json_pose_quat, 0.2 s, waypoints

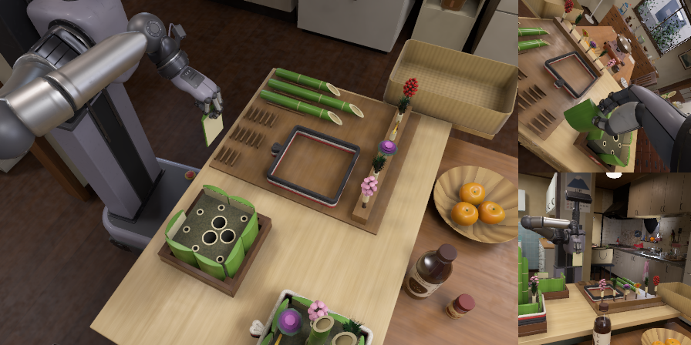R 401 -119 233, -1 0 -100, 99 -14 -1, 7, tips 13 30 104, 20 50 105, 5 49 105, -8 36 47. Base. Camera 720 -624 851, -22 52 -83, 94 33 -4
{"arm": {"position": [0.401, -0.119, 0.233], "rotation": [0.003, -0.756, -0.655, 0.001], "gripper": 0.007, "thumb": [0.013, 0.030, 0.104], "index": [0.020, 0.050, 0.105], "middle": [0.005, 0.049, 0.105], "ring": [-0.008, 0.036, 0.047]}, "base": [0.000, 0.000, 0.000]}

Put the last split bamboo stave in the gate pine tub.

{"arm": {"position": [0.397, -0.198, 0.233], "rotation": [0.004, -0.756, -0.655, 0.000], "gripper": 0.000, "thumb": [0.014, 0.042, 0.099], "index": [0.019, 0.043, 0.103], "middle": [0.005, 0.041, 0.102], "ring": [-0.008, 0.036, 0.046]}}
